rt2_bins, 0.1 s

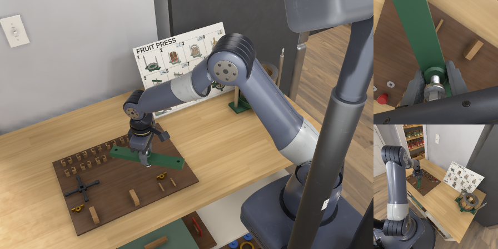R 456 340 141, 2 1 -100, -73 69 -1, 34. Base. Camera -342 578 1041, 66 -32 -68, -48 -88 -4

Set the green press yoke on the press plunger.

0 134 108 134 127 128 103 204 128 128 128
